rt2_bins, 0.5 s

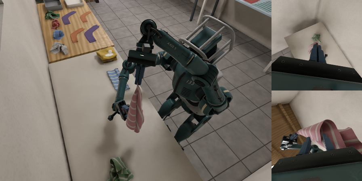R 515 67 1141, -7 74 67, -7 67 -74, 41. L 479 89 1390, 43 48 -77, 75 -67 0, 2. Base. Camera 693 488 1879, -29 -57 -77, -90 44 1

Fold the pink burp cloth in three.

0 127 137 138 128 128 128 159 128 128 128 128 128 128 255 128 128 128
